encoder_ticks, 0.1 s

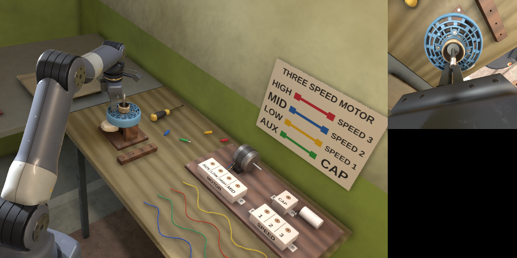R joints 2 48 51 0 80 61, 640 -17 126, 1 -1 -100, -89 -46 -1, 7. Torso joints 411. Base. Camera -387 -394 869, 80 5 -60, 17 -98 14
2065,2591,2633,2043,2959,2742,7,411,0,0,2048

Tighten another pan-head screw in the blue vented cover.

2065,2594,2628,2045,2961,2947,0,411,0,0,2048
